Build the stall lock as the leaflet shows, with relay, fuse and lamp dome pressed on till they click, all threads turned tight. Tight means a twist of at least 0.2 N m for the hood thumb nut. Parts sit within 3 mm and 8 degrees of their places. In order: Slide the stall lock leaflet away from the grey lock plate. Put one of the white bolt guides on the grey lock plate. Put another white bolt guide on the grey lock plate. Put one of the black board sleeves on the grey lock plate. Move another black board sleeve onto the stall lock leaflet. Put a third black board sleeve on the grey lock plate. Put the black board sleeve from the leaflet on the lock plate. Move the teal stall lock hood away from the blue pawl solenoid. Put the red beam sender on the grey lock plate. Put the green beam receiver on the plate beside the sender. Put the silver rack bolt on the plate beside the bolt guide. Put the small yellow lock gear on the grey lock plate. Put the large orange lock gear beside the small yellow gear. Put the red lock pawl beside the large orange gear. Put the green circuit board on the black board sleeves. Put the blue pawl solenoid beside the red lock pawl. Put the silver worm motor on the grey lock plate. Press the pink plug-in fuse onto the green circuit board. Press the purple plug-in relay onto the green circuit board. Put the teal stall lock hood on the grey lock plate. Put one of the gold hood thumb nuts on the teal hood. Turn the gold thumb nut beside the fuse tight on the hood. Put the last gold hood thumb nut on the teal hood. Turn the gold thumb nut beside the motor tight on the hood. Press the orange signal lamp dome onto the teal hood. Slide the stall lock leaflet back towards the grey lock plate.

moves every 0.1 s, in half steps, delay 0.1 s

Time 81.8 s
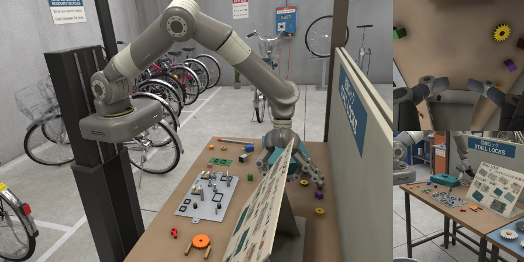C521 R559629456491597476594500466031t500472658i530624657m500525660r470622659e491497472

R475500514 B515500500
R475500514 B515500500
R475500514 B515500500
R473500513 B514500500
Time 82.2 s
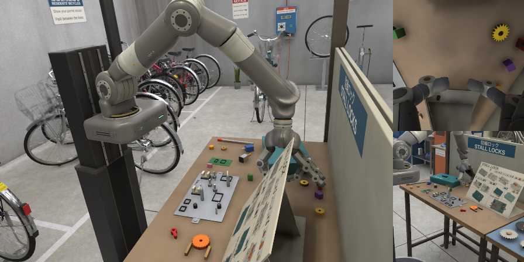C521 R559629456491597476594500466031t500472658i530624657m500525660r470622659e494494470

R477498512 B513500500
R480500510 B512500501
R482500509 B510500501
R487500506 B508500500
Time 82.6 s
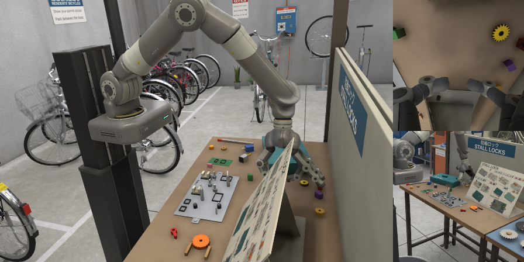C521 R559629456491597476594500466031t500472658i530624657m500525660r470622659e497491468

R492500505 B505500500
R495498503
hold
hold
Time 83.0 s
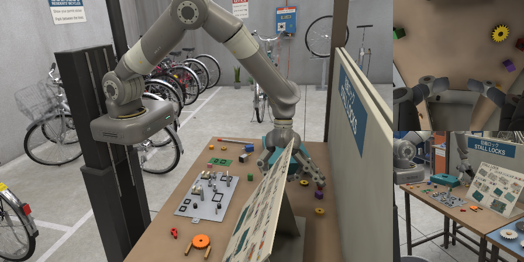C521 R559629457491597476594500466031t500472658i530624657m500525660r470622659e499489467

hold
hold
Rt500497504m500503503
Rt500484514m500518513
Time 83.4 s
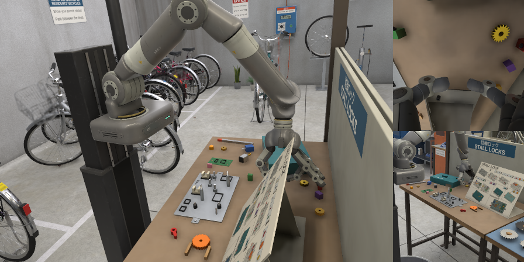C521 R559629457491597476594500466031t500472658i530624657m500525660r470622659e499489468

Rt500459521m500542520
Rt500445515m500554514
Rt500451505m500546504
Rm500527498
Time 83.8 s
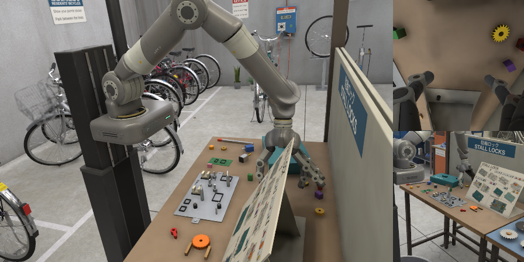C521 R559629457491597476594500466120t500429679i530624657m500572680r470622659e499489467

Rt500486497
hold
Rt500499499m500499500r500502498
R495490503504486500500t500509500m500490500
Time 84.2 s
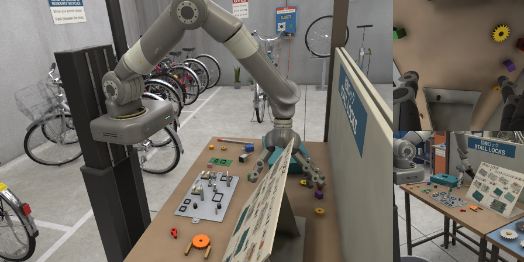C521 R559629457491597476594500466153t500408676i530624657m500590678r470622659e499489467

R486478511511462498500t500511500m500488500
R481470515515446497500t500511499m500489499r500503497
R479468516518438498500t500509499m500489499
R481474515519434500500t500507500m500489500
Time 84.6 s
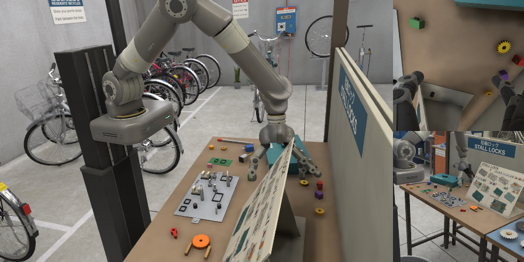C521 R557625459498598481600500490137t500418676i530624657m500578678r470621660e492484464

R482480512518432502500t500506500m500488500
R483482511519432507500t500506500m500487500e459508443
R484486513518434510500t500507499m500488500e468518442
R487490509519436511500t500508499m500488500
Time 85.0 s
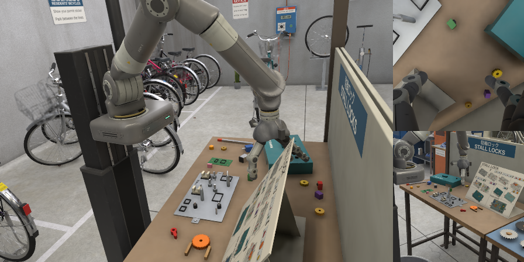C521 R552620463502600496588500547112t500427676i530624657m500562678r470621660e482482455

R487492509519434514500t500508499m500487500
R485494507517434515500t500509500m500488500
R485496507516436518500t500509500m500488500
R486498504516438521500t500510500m500488500
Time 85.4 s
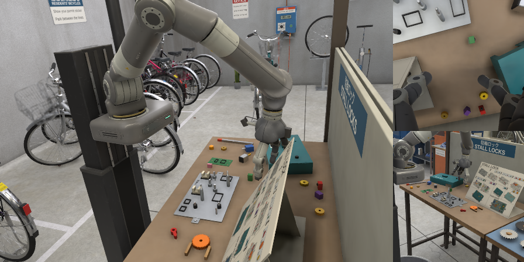C521 R549618464490599507555499584089t500436676i530624657m500548678r470621660e479488445

R487500506514438525500t500510500m500488500
R488502503511438528500t500510500m500488500
R488504503508438531500t500510500m500488500
R488508500504442536500t500512500m500488500e568544535
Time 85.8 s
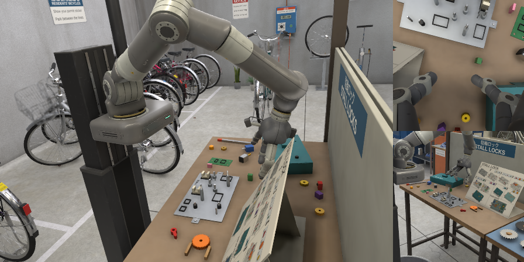C521 R545618465468594507510496599064t500447676i530624657m500534678r470621660e486495445

R489512498500446540500t500512500m500489500
R490518495496450545500t500512500m500495500
R492520491491454549500t500512500m500495500
R491528482487458549500t500512500
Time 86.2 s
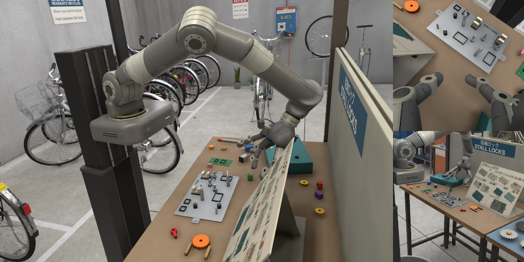C521 R542620464441580490472492596040t500460676i530624657m500523678r470621660e502505454

R490534470481464548500t500512500m500498500
R493536459480472539500t500512500
R496536453482480528500t500504499i500499501m500493498r500503497
R495536448486488519500t500514495i500495505m500476490r500500499
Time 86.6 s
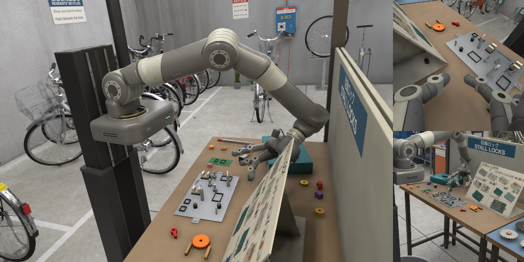C521 R540627457424556466453490588025t500473676i530624657m500521678r470621660e518521472

R498534449492494513500t500503499i500501500m500497499r500504496
R501530457495496508500t500513496i500496503m500487494r500502498
R502524466497496502500t500498502i500502498m500514505r500509492
R501518476i500503497r500508493
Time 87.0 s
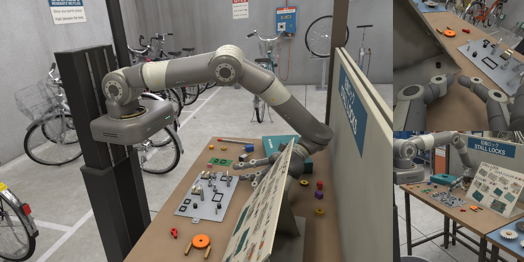C521 R540634446421547460451490586003t500481673i530620661m500507673r470618662e522533476

R501512483498498501500t500495503i500503497r500505496
R501506490i500505496m500506502r500502498
R501502497i500505496
Ri500503497
